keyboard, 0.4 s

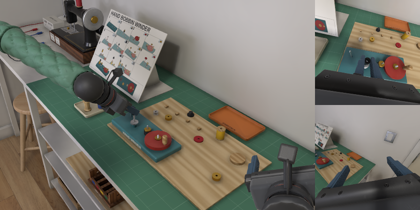R 249 416 457, 34 17 92, 87 -43 -25, 110. L -79 615 914, 58 69 44, 60 0 -80, 16. Camera 716, 0 54 84, 100 -1 0

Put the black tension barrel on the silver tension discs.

L> a1 f5 x8
